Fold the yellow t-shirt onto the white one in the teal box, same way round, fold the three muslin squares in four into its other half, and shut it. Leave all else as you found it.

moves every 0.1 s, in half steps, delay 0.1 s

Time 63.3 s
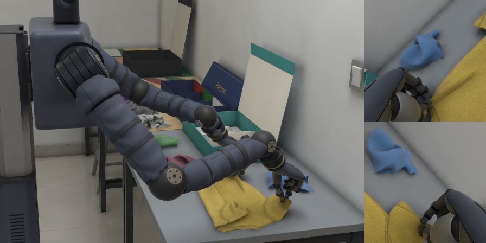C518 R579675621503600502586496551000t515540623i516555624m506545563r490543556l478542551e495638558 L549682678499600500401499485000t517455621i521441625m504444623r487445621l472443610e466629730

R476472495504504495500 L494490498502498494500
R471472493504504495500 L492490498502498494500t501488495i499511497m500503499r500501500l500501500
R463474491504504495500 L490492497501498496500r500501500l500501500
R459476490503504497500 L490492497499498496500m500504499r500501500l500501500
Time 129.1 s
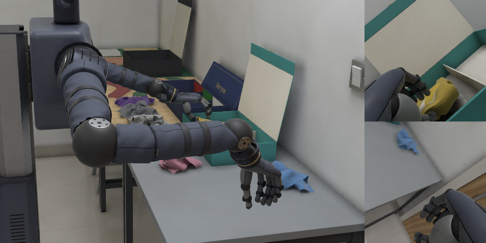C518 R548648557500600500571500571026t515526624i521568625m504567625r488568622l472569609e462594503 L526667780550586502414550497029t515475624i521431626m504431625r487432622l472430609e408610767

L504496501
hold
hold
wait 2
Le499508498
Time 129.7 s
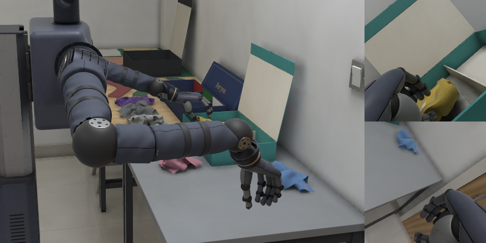C518 R548648557500600500571500571026t515526624i521568625m504567625r488568622l472569609e462594503 L526667780550586502414550497029t515475624i521431626m504431625r487431622l472430609e408609767

Le496518493
L501500498e495522490
Le495522490
Le496528486
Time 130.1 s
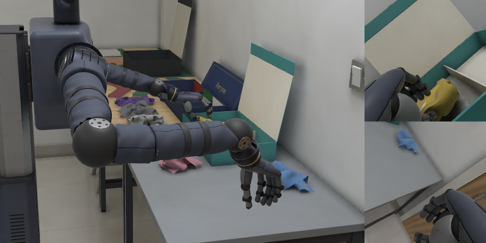C518 R548648557500600500571500571026t515526624i521568625m504567625r488568622l472569609e462594503 L526667780550586501414550497029t515475624i521431626m504431625r487431622l472430609e407613765

Le495532484
Le494540477
Le495546474
Le499552468
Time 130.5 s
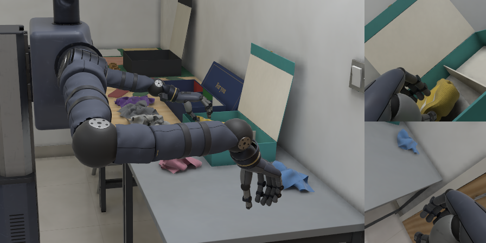C518 R548648557500600500571500571026t515526624i521568625m504567625r488568622l472569609e462594503 L526667780550586501414550497029t515475624i521431626m504431625r487431622l472430609e406622761

Le502550467
L494496500
L487492500e487502496
L479486500e478488504
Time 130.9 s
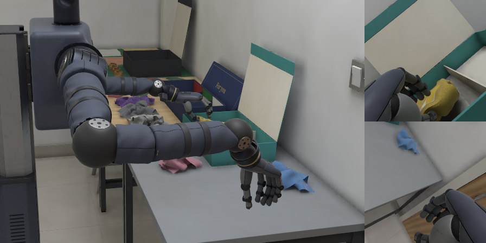C518 R548648557500600500571500571026t515526624i521568625m504567625r488568622l472569609e462594503 L525666780550586502414550497029t515475624i521431626m504431625r487431622l472430609e405627757

L476482497499500502500e474482509
L475478499
L475478499501500504500
L477476499500500506500
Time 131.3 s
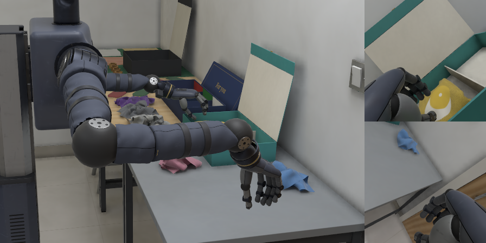C518 R548648557500600500571500571026t515526624i521568625m504567625r488568622l472569609e462594503 L520663780549587502413549497029t515475624i521431626m504431625r487431622l472430609e399623759

L480476498500500506500
L478476497500500506500
L478476496500498508500
L478478496498498512500
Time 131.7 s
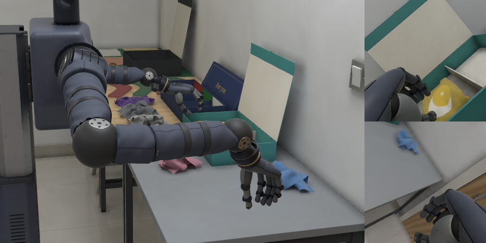C518 R548648557500600500571500571026t515526624i521568625m504567625r488568622l472569609e462594503 L515658779545589502411545497029t515475624i521432626m504431625r487431622l472430609e395615763

L479476494498498514500
L479478494498496514500
L479478494500496515500
L479478494500496515500e490478505
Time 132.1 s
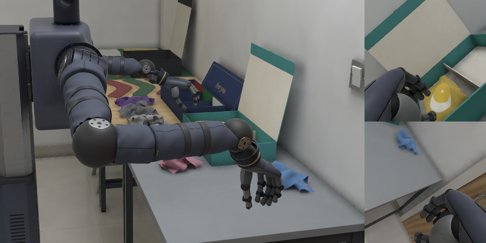C518 R548648557500600500571500571026t515526624i521568625m504567625r488568622l472569609e462594503 L510653778536593502407536494029t515475624i521432626m504431625r487431622l472430609e392606765

L479478494500496515500e491482503
L483482495498498512500e495486503
L487488496499500510500
L494494498
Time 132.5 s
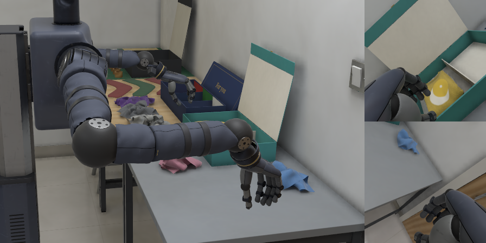C518 R548648557500600500571500571026t515526624i521568625m504567625r488568622l472569609e462594503 L506649777527596502404527492028t515475624i521432626m504431625r487431622l472430609e391603766

L498498499
hold
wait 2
Lt500505501i499494501m500505497r500502499
Lt500516502i498481502m501517485r501514491l501506499
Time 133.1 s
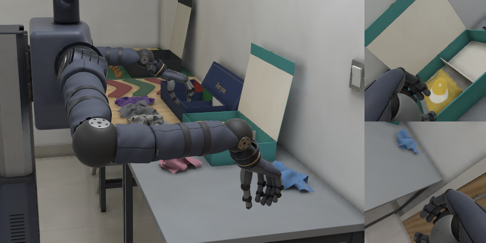C518 R548648557500600500571500571026t515526624i521568625m504567625r488568622l472569609e462594503 L505648777526597502404526492029t515475624i521431626m504431625r487431622l472430609e391603766

Lt500529501i496470500m501523468r502528472l505523487
Lt500530498i495472497m502517460r502524457l507530469
Lt500521497i496483496m501508471r502512458l505521460
Lr501502478l501507467
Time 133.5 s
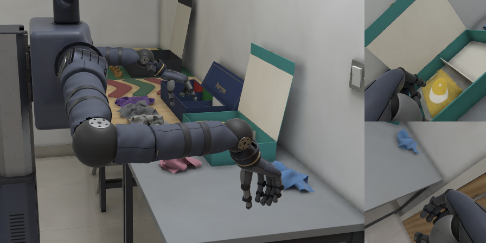C518 R548648557500600500571500571026t515526624i521568625m504567625r488568622l472569609e462594503 L506648777526597502404526492064t515506625i516399625m506456585r489460583l479459585e391603766

Lm500501494
Lm500499495r500500498l500500494
Lt500492501i500504501m500499497r500499496l500500498
L493502502499506502500t500486502i500511502
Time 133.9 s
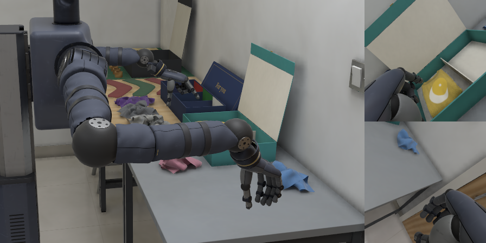C518 R548648557500600500571500571026t515526624i521568625m504567625r488568622l472569609e462594503 L506648777526597502404526492071t515511623i515395624m506457575r490461569l479461561e391603766

L486504504501514502500t500486501i500514501
L481506507503522505500t500490500i500513500
L477508508502528507500t500491500i500511500
L476508509502530507500t500488500i500512500
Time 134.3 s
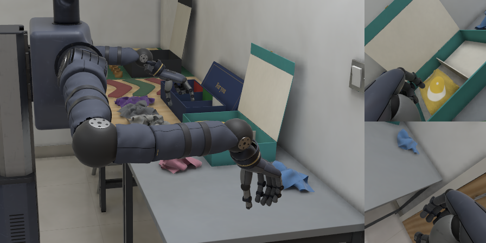C518 R548648557500600500571500571026t515526624i521568625m504567625r488568622l472569609e462594503 L502649778523597501403523504046t515495625i515412625m506456574r490460566l478461560e390602766

L477510508502530507500t500488500i500512500
L479510508502530507500t500490500i500512500
L477514508500530506500t500492500i500512500
L477514506500530506500t500491500i500505500e513502504
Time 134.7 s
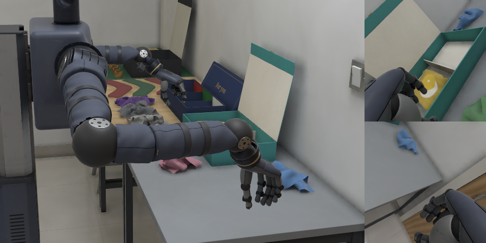C518 R548648557500600500571500571026t515526624i521568625m504567625r488568622l472569609e462594503 L497652779518598497405518526025t515481625i515427626m506456574r490460566l478461560e391604766

L479514506502532507500t500497500i500505500e517500505
L481514507502532507500t500496500e519498506
L481516507502530507500t500497499i500505499l501500499
L481516507502530507500t501490498i501510498m500500498r500500498l501500498
